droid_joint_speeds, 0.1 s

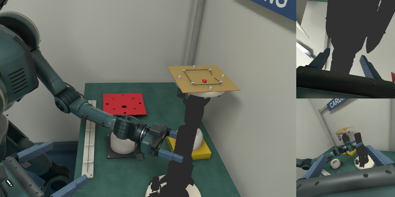R joints -22 28 70 128 -59 80 -36, 293 -382 1095, 76 65 -7, 64 -76 -9, 110. L joints 38 -19 -44 59 -47 -18 60, 616 -219 957, 84 -54 0, 54 84 0, 82. Torso joints 374. Base. Camera 380 -777 1505, 16 83 -54, 99 -15 7

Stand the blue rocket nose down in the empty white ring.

[0.00, 0.01, 0.00, -0.01, 0.00, 0.00, 0.00, 0.00, 0.27, 0.22, -0.54, -0.03, -0.07, -0.25, 0.73, 0.25, -0.002, 0.000, 0.000, 0.00]
